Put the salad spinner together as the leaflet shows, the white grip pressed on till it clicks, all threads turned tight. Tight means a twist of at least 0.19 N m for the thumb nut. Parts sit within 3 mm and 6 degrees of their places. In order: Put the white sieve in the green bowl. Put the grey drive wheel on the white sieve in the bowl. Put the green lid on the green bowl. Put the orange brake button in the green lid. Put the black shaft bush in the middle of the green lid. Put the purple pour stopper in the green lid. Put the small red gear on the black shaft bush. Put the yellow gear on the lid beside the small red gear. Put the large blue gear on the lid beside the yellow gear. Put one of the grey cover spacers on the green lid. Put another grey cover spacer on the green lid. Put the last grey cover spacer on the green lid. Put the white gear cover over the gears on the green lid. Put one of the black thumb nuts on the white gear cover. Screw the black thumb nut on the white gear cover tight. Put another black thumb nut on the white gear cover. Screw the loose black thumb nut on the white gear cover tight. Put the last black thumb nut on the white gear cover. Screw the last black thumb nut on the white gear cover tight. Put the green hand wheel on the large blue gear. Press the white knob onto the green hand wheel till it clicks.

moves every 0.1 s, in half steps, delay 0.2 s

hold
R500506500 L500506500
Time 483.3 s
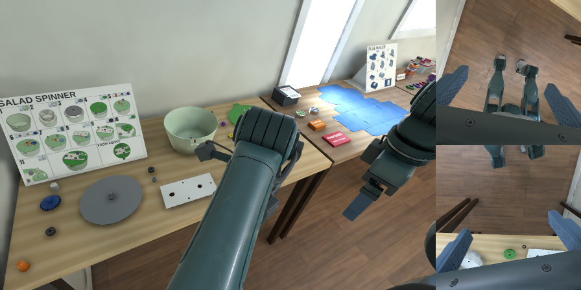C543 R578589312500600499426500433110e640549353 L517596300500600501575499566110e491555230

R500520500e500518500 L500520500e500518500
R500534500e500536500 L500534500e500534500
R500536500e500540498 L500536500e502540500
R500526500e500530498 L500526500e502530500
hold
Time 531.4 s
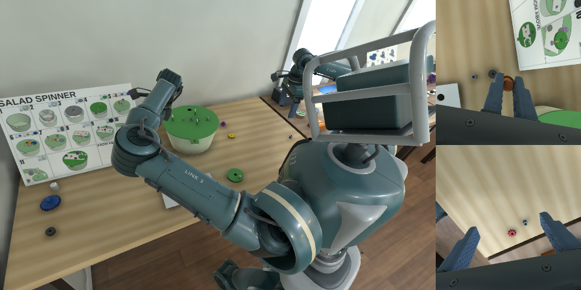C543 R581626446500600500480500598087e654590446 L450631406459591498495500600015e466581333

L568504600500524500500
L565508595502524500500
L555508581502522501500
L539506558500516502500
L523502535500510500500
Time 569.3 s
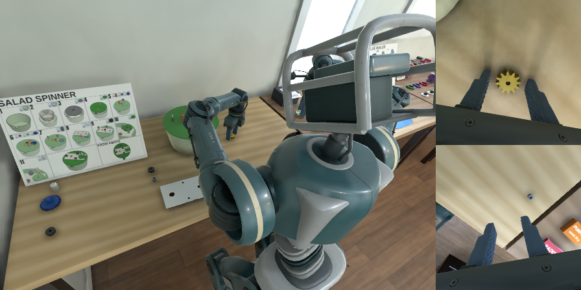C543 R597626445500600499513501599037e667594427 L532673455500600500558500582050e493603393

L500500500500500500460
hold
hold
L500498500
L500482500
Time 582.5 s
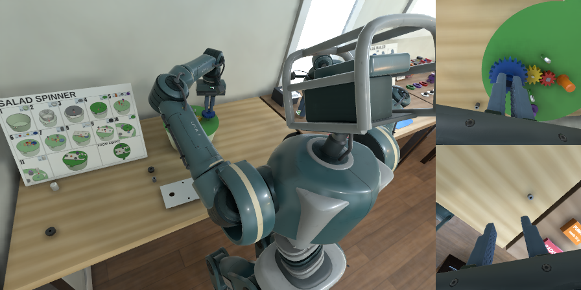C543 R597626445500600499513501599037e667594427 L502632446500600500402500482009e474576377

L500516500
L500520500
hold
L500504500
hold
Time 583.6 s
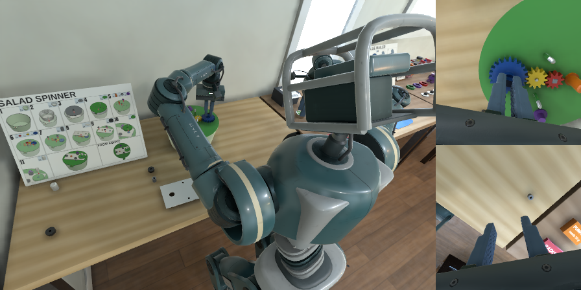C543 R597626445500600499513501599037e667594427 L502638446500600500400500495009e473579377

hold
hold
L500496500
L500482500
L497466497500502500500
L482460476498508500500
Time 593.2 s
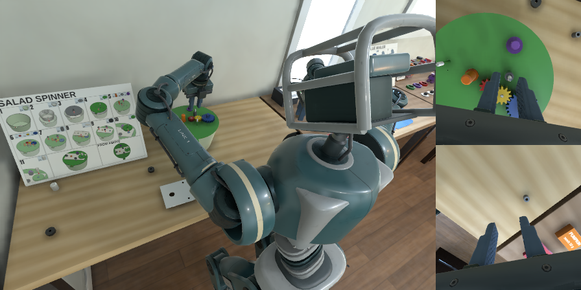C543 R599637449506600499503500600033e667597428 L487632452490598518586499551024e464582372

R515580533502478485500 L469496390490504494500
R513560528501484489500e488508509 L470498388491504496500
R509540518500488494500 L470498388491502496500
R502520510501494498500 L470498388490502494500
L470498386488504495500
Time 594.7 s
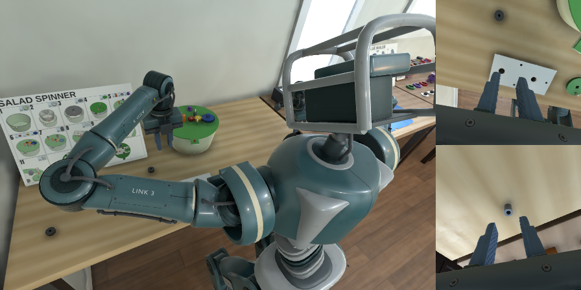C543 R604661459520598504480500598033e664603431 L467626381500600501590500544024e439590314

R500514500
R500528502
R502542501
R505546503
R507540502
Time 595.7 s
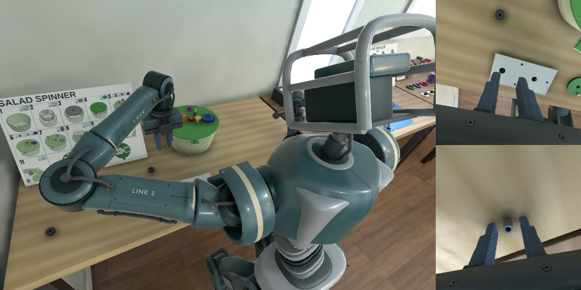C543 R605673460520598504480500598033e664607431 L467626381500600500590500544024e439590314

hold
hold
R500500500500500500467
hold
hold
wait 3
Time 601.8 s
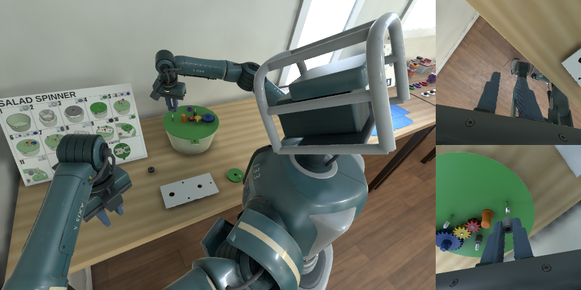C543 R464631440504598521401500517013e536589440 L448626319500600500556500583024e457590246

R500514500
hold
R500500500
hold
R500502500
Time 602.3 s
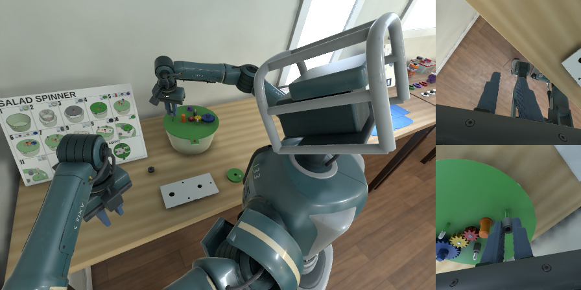C543 R464636439504598521401500517013e535591440 L448626319500600500556500583024e457590246

R500510500
R500520500
R500526502
R500528500
R500522500
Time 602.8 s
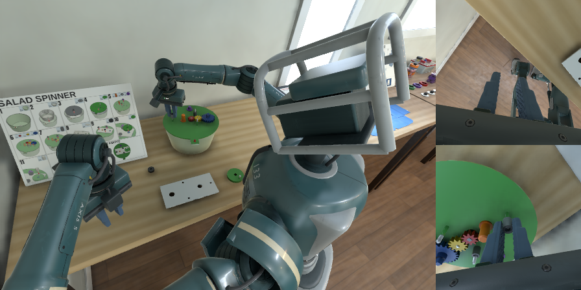C543 R464639439504598521401500517013e536592441 L448626319500600500556500583024e457590246

R500516500
R500508500
R500504500500500500511
hold
hold
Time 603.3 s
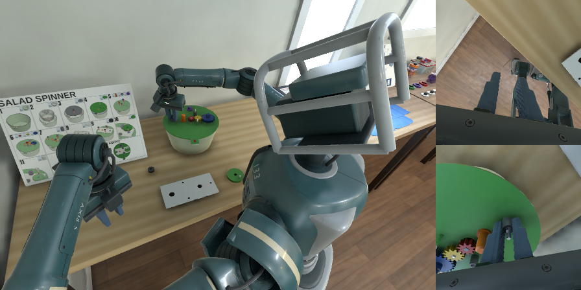C543 R464643439504598521401500517013e536594442 L448626319500600500556500583024e457590246

hold
R500498500
R500484500
R500466500
R501444506
R504434517500502500500
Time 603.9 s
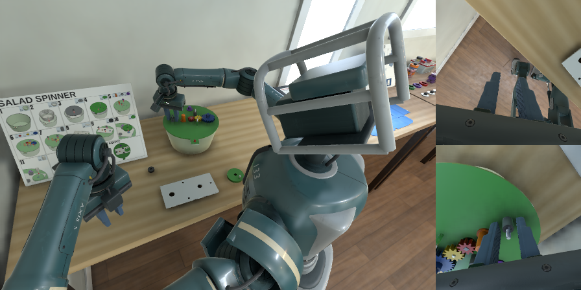C543 R464642439504598521401500517024e536594441 L448626319500600500556500583024e457590246

R516456549496512501500
R528484580492520502509
R533506601493524504500
R536512602493526504500
R542518601492526502500
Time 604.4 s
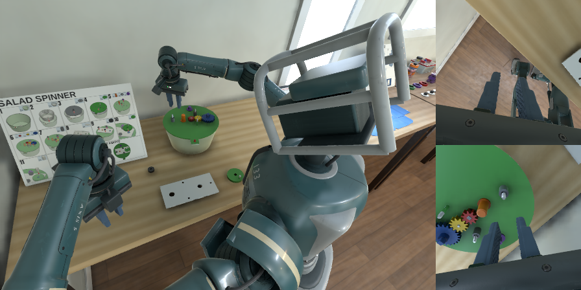C543 R466631446504598519403500523024e539589443 L448626318500600500556500583024e457590246

R546524594492524502500
R553534588495526503500
R559544580495528505500
R565552570495526505500
R569558561493526506500
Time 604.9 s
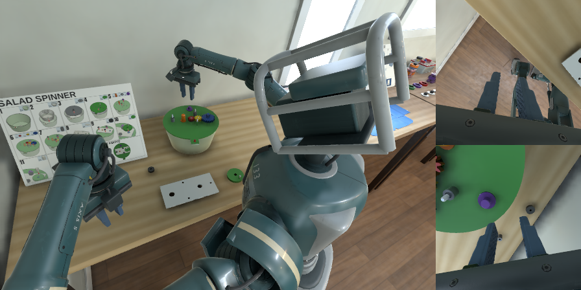C543 R476635472505599510410500544033e547593449 L448626319500600500556500583024e457590246

R571562554493526504500
R573564552495524503500
R567560547495522503500
R562554542495520503500
R548542533497516503500
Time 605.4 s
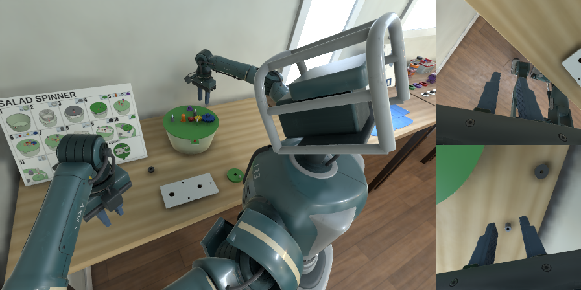C543 R495651491502600503425500566033e562601457 L448626319500600500556500583024e457590246

R532528523499512502500
R515514511
R505504503
hold
hold
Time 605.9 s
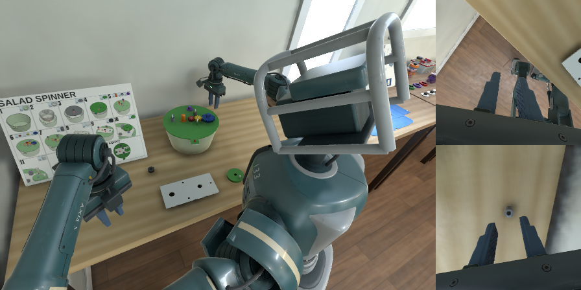C543 R506661499500600500434500575033e571606459 L448626319500600500556500583024e457590246

R496514499
R493528498
R495542497
R498544499
R498542500
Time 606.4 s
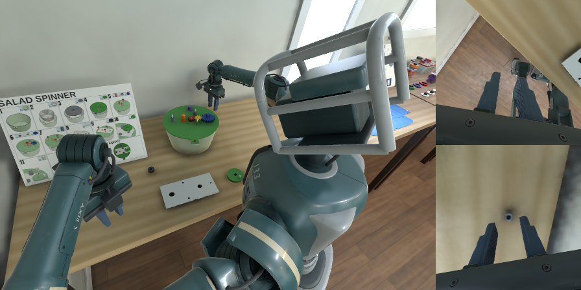C543 R506664498500600500434500575033e570607459 L448626319500600500556500583024e457590246

R498530500
R500516500
hold
hold
R500500500500500500467
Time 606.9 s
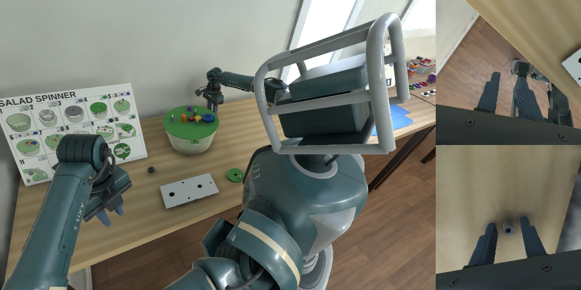C543 R505673498500600500434500575033e569611458 L448626319500600500556500583024e457590246

hold
hold
hold
hold
hold
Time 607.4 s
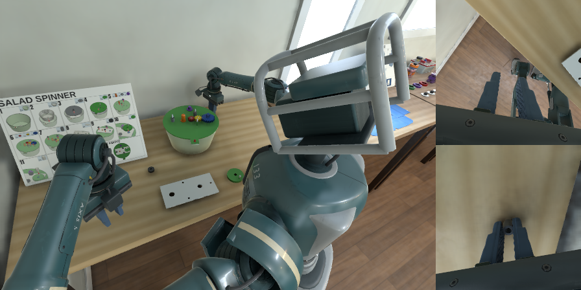C543 R505673498500600500434500575014e569611458 L448626319500600500556500583024e457590246

R500498500
R500482500
R500462500
R499436496
R498422490500498500500
R494416475500492500500
R490418459500484500500
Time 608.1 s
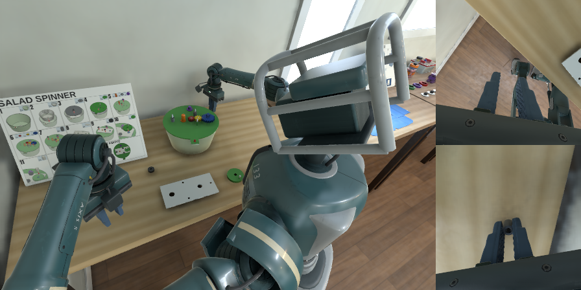C543 R505665498500600500434500575013e570608459 L448626319500600500556500583024e457590246

R483422438498472500500e510464500
R478426421498462500500
R475432407500458498500
R475440401500458498500
R472448398498458500500
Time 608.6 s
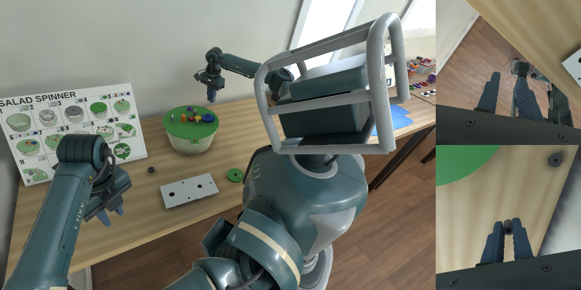C543 R502646487499600500423500564013e572599459 L448626319500600500556500583024e457590246

R471460394498458500500
R470472390500458500500
R470484388500460500500
R471494392498462500500
R473500402498466499500e464488488
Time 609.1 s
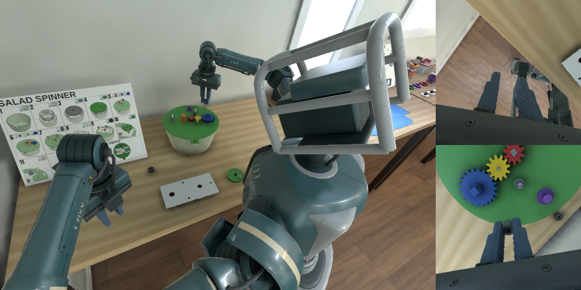C543 R495632458500600501404500526013e569595458 L448626319500600500556500583024e457590246

R479504423498474499500e468490489
R485502448500482500500
R494502475
R498500492500496500500
hold
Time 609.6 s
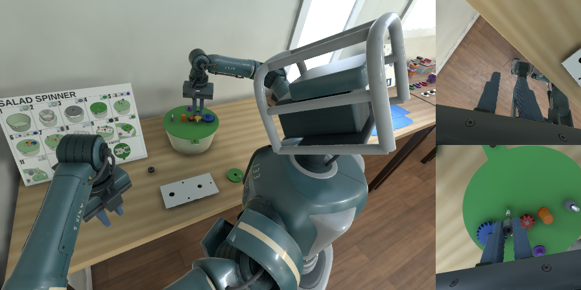C543 R489631435500600500400500500013e561593455 L448626319500600500556500583024e457590246

hold
R500510500
R500518500
R500522500
R500520500
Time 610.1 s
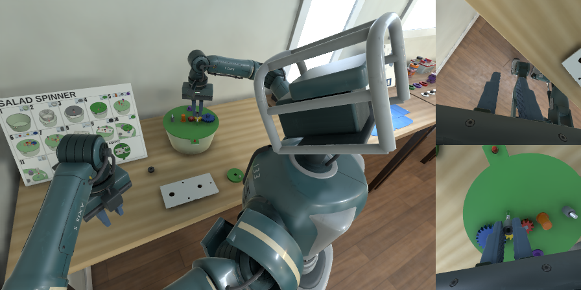C543 R489632434500600500400500498013e560593455 L448626319500600500556500583024e457590246

hold
R500504500
R500500500
hold
R500502500
R500510500
R500520500
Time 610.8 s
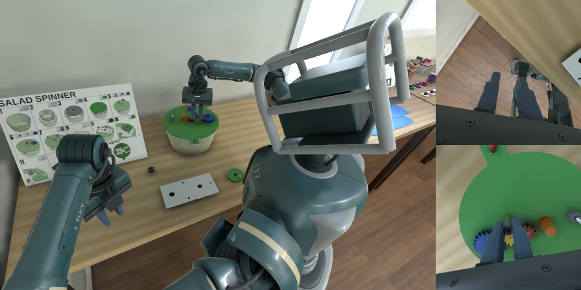C543 R489636434500600500400500498013e560595455 L448626319500600500556500583024e457590246

R500526500
R500528500
R500524500
R500518500
hold
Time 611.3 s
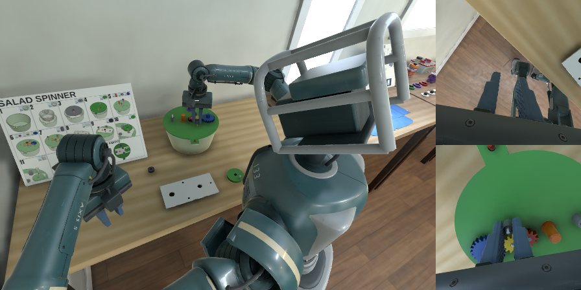C543 R489641434500600500400500498013e561597456 L448626319500600500556500583024e457590246

R500504500500500500511
R500502500
hold
hold
R500496500
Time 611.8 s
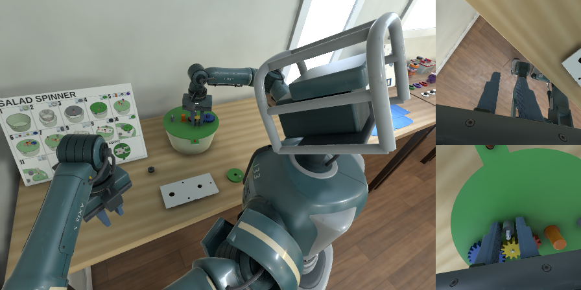C543 R489643434500600500400500498023e561598456 L448626319500600500556500583024e457590246

R500482500
R500464498
R500442492
R500430482500496500500
R499444461500476500500
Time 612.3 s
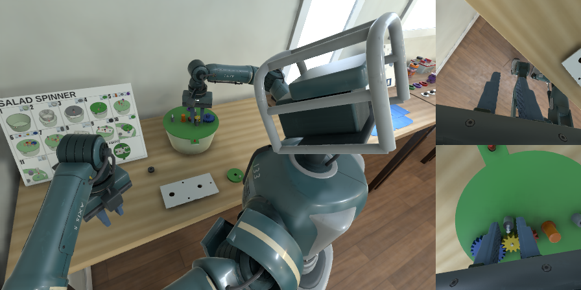C543 R489638434500600500400500498024e561596456 L448626319500600500556500583024e457590246

R497466439500454500540
R496478419500440500540e471472483
R495480404500434500540e468462477
R496484400500432500540e461472475
R497490404500432498540e456484474
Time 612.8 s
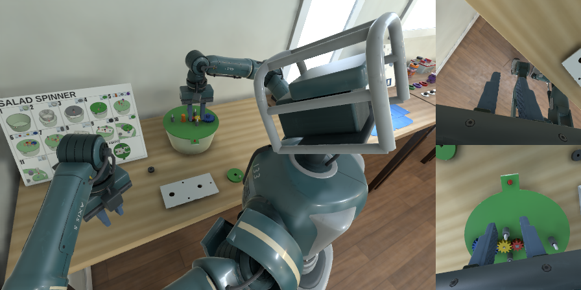C543 R489627419500600500406500465038e556590453 L448626319500600500556500583024e457590246

R496502410498432499540
R495514415498434500540
R495530423498434500540
R495544431500434500532
R497560437500432500500
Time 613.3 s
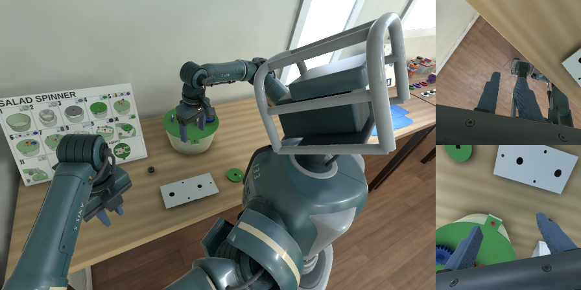C543 R488627395500600500444500417083e544586446 L448626319500600500556500583024e457590246

R498572443500432500500
R498582451500434500500
R497588455500434500500
R498584459500440500500
R500574465500448500500
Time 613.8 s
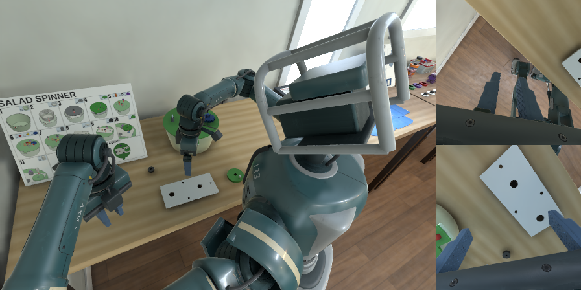C543 R488645380500600500502500400110e534595440 L448626319500600500556500583024e457590246

R500556475500460500500
R498536484500472500500
R500518492
hold
R500500500
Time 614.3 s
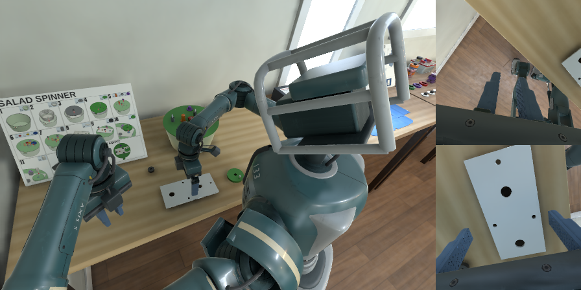C543 R487660373500600500539500408110e529605436 L448626319500600500556500583024e457590246

hold
R500502500
R501514496500498500500
R502528493
R502540493
R501546498
R501542498
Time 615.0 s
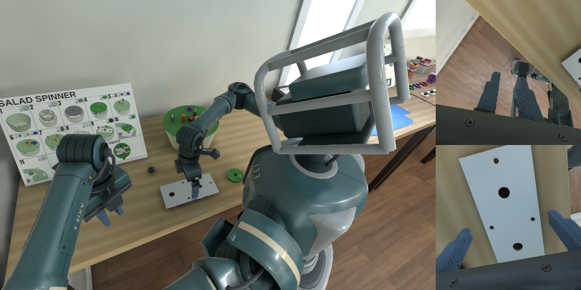C543 R488663372500600500540500408110e528607435 L448626319500600500556500583024e457590246

R500530500
R500516500
hold
hold
hold
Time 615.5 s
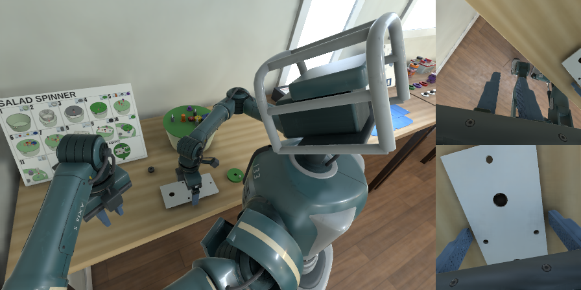C543 R488672371500600500540500408110e528612435 L448626319500600500556500583024e457590246

R500500500500500500460
R500500500500500500460
R500500500500500500460
R500500500500500500460
R500500500500500500490
R500500500500498500490
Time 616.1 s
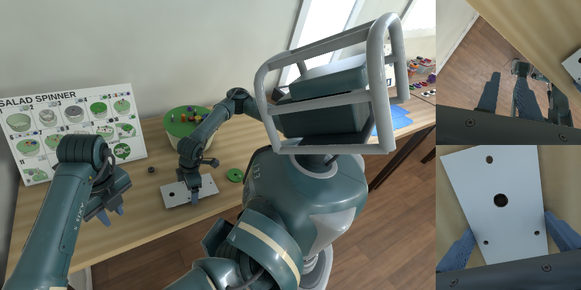C543 R488672371500600500540500408096e528612435 L448626319500600500556500583024e457590246

R500490500500500500490
R500472500
R499450504498502500500
R499432511500504500500
R499430519500520500500
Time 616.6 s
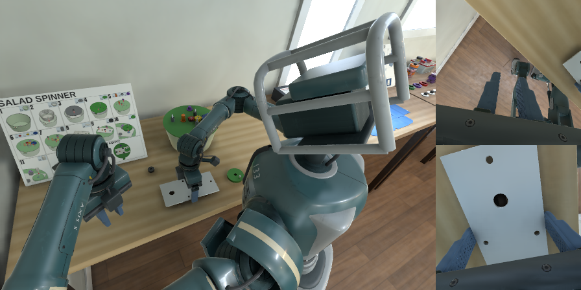C543 R488670371500600500540500408095e528610435 L448626319500600500556500583024e457590246

R500444523500544500500e514466513
R499454531500560500500e518470516
R499452537500568500500e523468519
R499448544500570500500
R499446544500570500500
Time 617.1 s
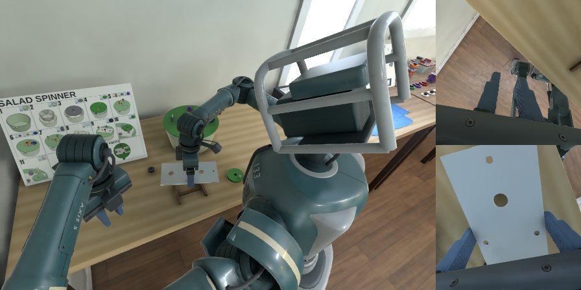C543 R488653377500600500508500400095e531602438 L448627319500600500556500583024e457590246

R499446544500570500500
R497446544500570500500
R499450544500570500500
R499452544500570500500
R499456544500570500500
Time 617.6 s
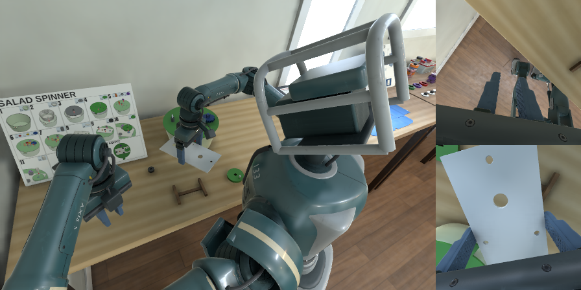C543 R487639389500600500447500415095e538594443 L448626319500600500556500583024e457590246

R498462542500570500500e525472510
R499468544500570502500
R499474544500570502500
R499480546500570500500
R497482546500568500500
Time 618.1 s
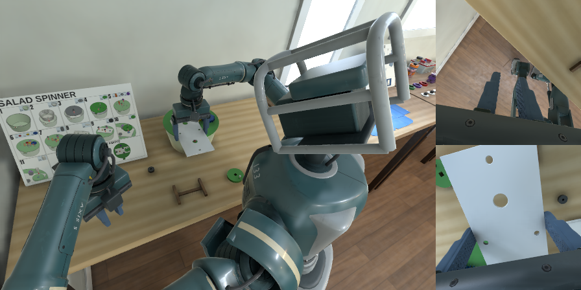C543 R486629400499600500407499464095e545587446 L448626319500600500556500583024e457590246

R498484550500568500500
R498488556500570500500
R499494560500570500500
R497502563502568500500e523494509
R497508563502568500500e523496509
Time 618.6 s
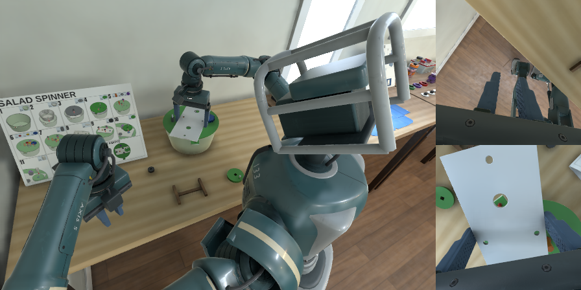C543 R486625414500600499404500527095e550585449 L448626319500600500556500583024e457590246

R497514563500570500500e521502509
R499520562500570502500e519506510
R499524562500570502500
R498524558500566500500
R497524552500560500500
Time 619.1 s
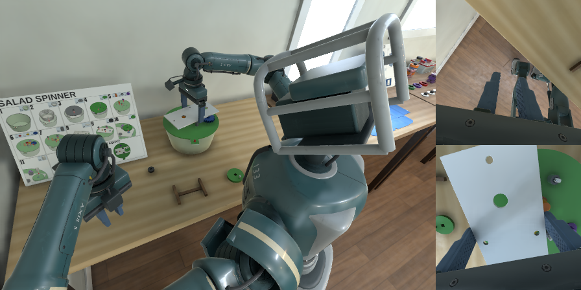C543 R485629430500600500438500579095e556585451 L448626319500600500556500583024e457590246

R499520544502550500500
R499514531502536500500
R499508519500522500500
hold
hold
